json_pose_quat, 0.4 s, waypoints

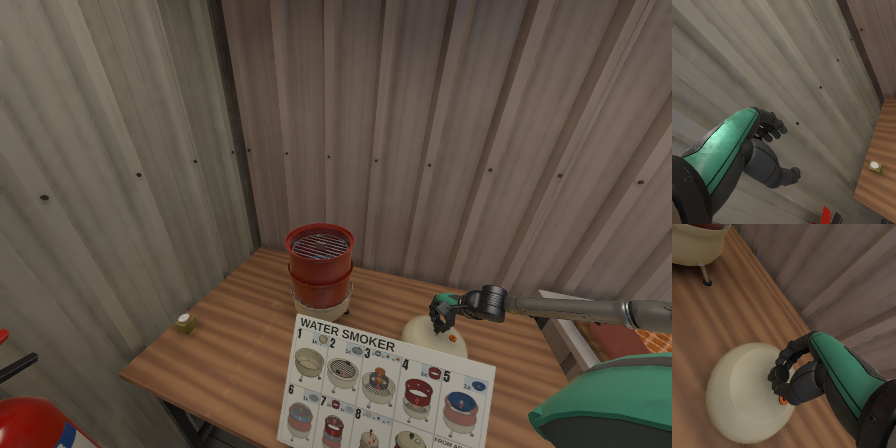R 405 -510 114, 1 2 -100, 97 -26 1, 22, tips 15 28 124, 24 64 125, 6 65 125, -10 43 56, -22 42 51. L 560 319 613, 37 8 -92, -91 -15 -38, 58, tips 15 -10 124, 21 -83 125, 4 -83 126, -13 -84 122, -27 -86 109. Base. Head -23 26. Camera 102 -35 691, 81 -35 -47, -38 -92 1
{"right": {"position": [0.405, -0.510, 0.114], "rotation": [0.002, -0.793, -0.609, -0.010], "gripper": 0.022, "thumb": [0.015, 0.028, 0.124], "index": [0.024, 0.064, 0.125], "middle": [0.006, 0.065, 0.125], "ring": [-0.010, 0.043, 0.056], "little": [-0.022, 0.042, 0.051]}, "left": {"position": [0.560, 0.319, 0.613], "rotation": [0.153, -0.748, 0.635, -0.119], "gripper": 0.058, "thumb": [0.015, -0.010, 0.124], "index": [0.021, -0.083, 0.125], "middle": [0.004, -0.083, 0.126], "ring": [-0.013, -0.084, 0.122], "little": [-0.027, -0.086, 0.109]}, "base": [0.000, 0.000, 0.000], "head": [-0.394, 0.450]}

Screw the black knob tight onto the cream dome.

{"right": {"position": [0.401, -0.509, 0.106], "rotation": [0.000, -0.794, -0.608, -0.011], "gripper": 0.007, "thumb": [0.018, 0.051, 0.117], "index": [0.022, 0.052, 0.122], "middle": [0.006, 0.055, 0.121]}, "left": {"little": [-0.027, -0.085, 0.109]}}
